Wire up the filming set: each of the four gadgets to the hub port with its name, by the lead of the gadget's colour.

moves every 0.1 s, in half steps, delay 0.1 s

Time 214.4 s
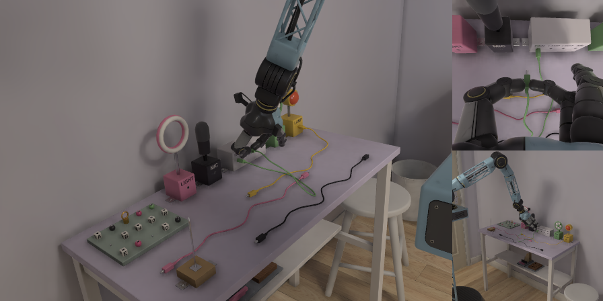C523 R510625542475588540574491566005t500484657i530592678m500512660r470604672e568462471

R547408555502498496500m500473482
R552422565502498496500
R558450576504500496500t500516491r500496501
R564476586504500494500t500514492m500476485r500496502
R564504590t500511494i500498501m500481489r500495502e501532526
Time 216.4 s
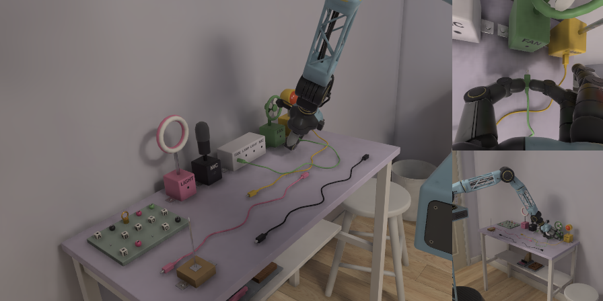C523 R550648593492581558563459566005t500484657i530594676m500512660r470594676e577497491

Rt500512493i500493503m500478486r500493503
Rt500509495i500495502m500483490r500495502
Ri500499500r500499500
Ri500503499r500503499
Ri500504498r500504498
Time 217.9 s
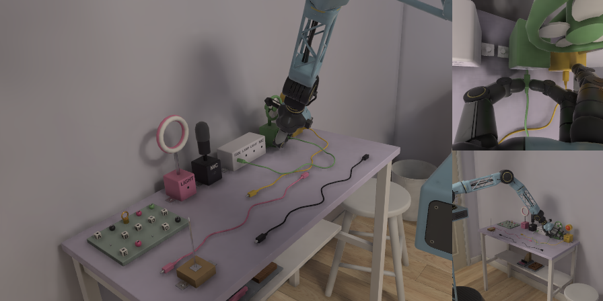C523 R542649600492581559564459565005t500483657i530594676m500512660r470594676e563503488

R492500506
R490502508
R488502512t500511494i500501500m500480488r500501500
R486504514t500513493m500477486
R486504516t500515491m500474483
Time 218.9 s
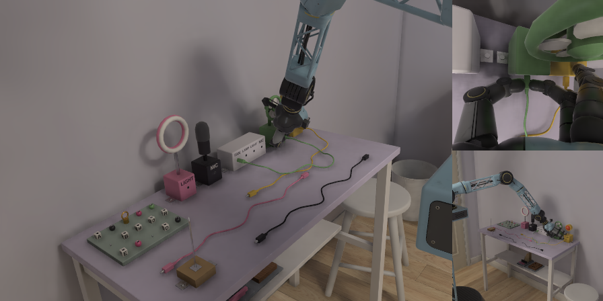C523 R540649602492581559564459565005t500484657i530595676m500512660r470595676e559506487

R494500506t500510495m500482490
R500500500t500499500m500499500
R500500500
R500500500t500499500m500501500
hold
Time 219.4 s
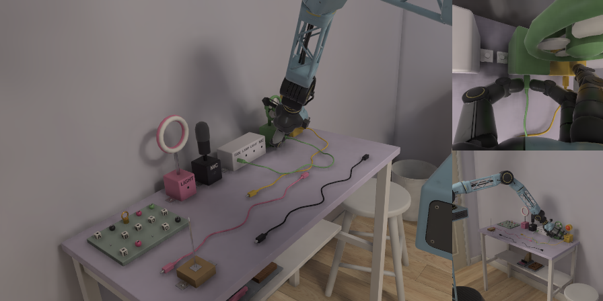C523 R540649602492580559564459565009t500482657i530595676m500514660r470595676e560506488

R502500498t500499499m500500499
R508498492t500495500i500502499m500504499r500502499
R516494484500498498500t500490501i500515492m500510499r500515492
R531476473498490498500t500491501i500517491m500512499r500520489
R541460465496480498500t500495501i500516490m500507500r500520488
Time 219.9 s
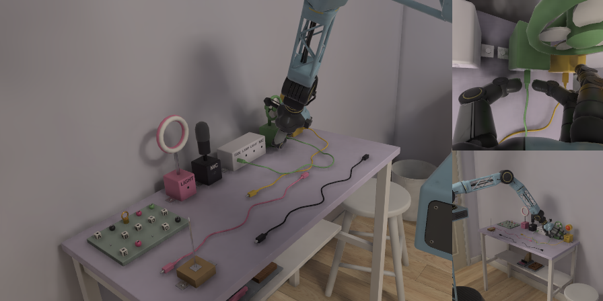C523 R543647599491581558561458567025t500474657i530606670m500522659r470607670e567500489

R543450459494466496500t500499501i500515489m500502501r500515489
R533448455492454494500i500513490r500510492
R523450455490446492500t500501500r500506494
R517456458490444492500i500505496r500504497
R511462458490442490500
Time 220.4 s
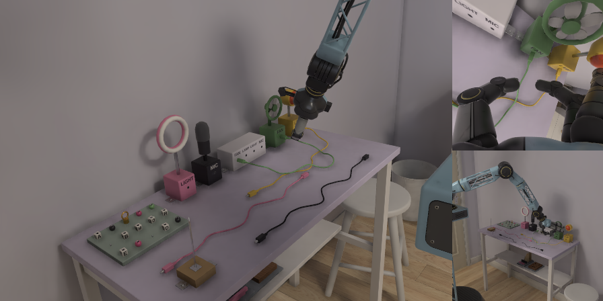C523 R550635587475585546526460588028t500473658i530623658m500524660r470623658e594485489

R507464458492440490500
R505468458494440490500
R503472460496442490500
R499478458496442488500
R493484458498442488500
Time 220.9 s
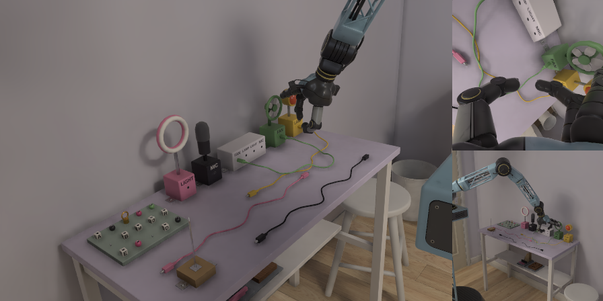C523 R551627575466590525473465589028t500473658i530624657m500524660r470625657e606478487

R489490460500442488500
R489494460500442488500
R485496460502444488500
R483498458504444488500
R481500456504444490500
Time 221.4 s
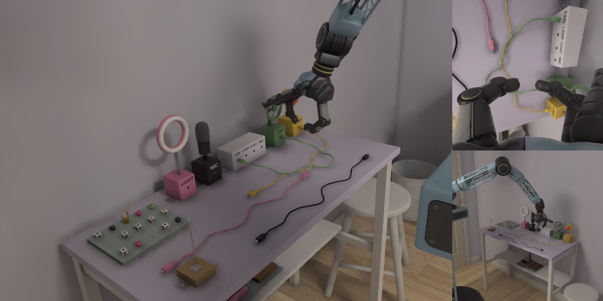C523 R547625564467594509427469561028t500473658i530624657m500524660r470625657e607477486

R477500457506444490500
R477500455506446490500
R473500453508446492500
R473500453508444494500
R475500453510444494500
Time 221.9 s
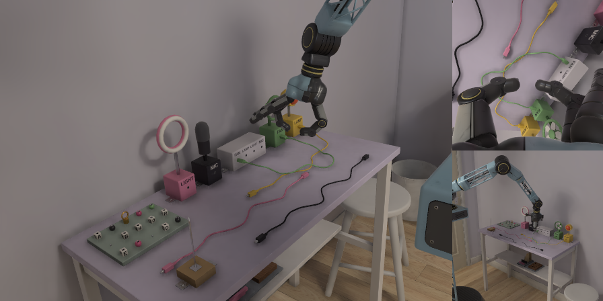C523 R541626552473596500405473514028t500473658i530624657m500524660r470625657e604476485

R473500455510446494500
R471500455510446496500
R471500455510444498500
R473500459512444498500e500496498
R471500459512446500500
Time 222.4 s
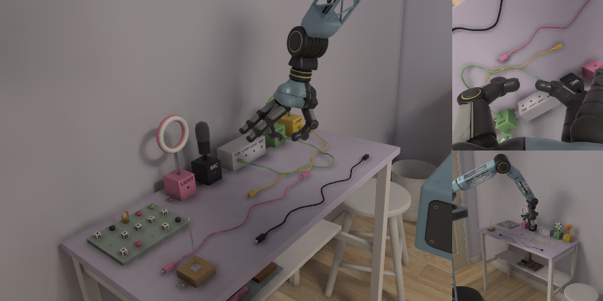C523 R533626540478597497410478461028t500473658i530624657m500524660r470625657e602474484

R469502461510446500500
R469504463510446502500
R469506465510444504500
R469508467510444506500
R467514471510444506500
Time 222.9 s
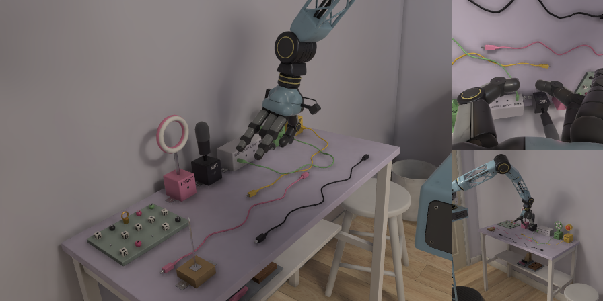C523 R524627530478597496443483420028t500473658i530624657m500524660r470625657e603475485

R465520473510444506500
R463524473510444508500
R463526475508444510500
R465530479506444510500
R463534481504446512500
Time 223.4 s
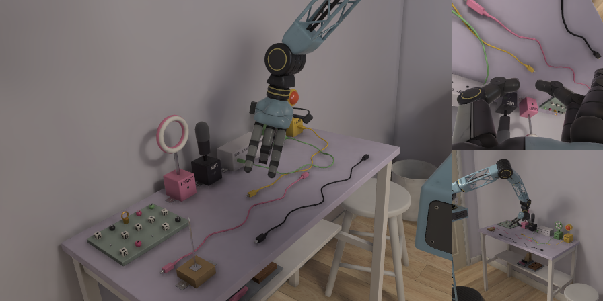C523 R515633523475596491493489401028t500473658i530624657m500524660r470625657e606487490

R459536481504446512500
R464536485504444512500
R472540489502444512500
R484532492500460510500
hold
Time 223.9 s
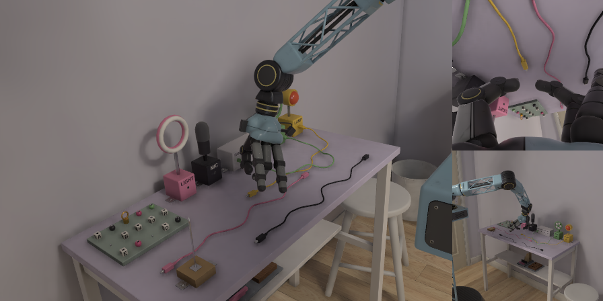C523 R506643519472594480541493409028t500473658i530624657m500524660r470625657e610507496

R496500498502498502500
hold
R500500500500500500500
R500506502500494502500
R500514500500484504500
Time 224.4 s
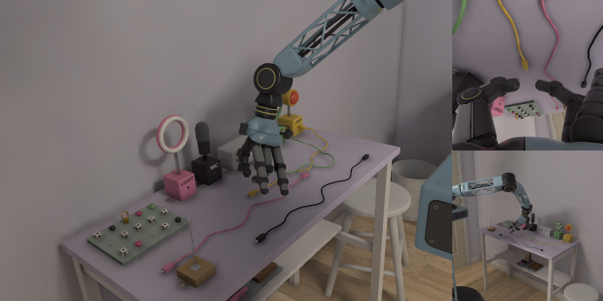C523 R506644519471594480544494410028t500473658i530624657m500524660r470625657e610508497

R500514500500484502500
R500508500
hold
hold
R500502500
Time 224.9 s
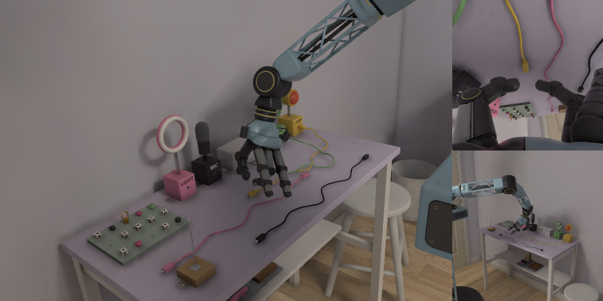C523 R506646519472593478550495414028t500473658i530624657m500524660r470625657e610512497

R502510502500506500500
R504520504500510502500
R506530508500514502500
R506536508498514500500
R502534504
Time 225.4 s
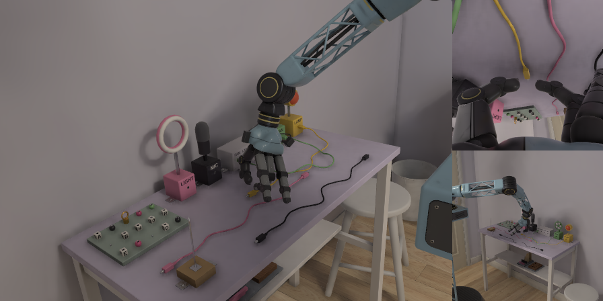C523 R507651521469593480542495410028t500473658i530624657m500524660r470625657e610515498

R502528500500502500500t500501500m500498500
R500520500t500505500m500495500
R500514500m500495500
R500508500m500495500
Rt500503501m500495500
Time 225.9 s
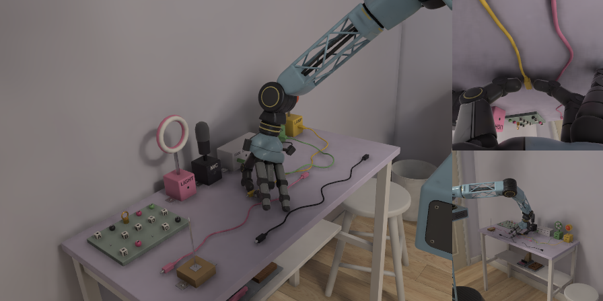C523 R507656521469593481541495409019t500477657i530624657m500519660r470625657e610518498

Rt500502501m500495500
Rt500503501m500495500
Rt500503501m500495500
Rt500504501m500495500
Rt500502499m500494497
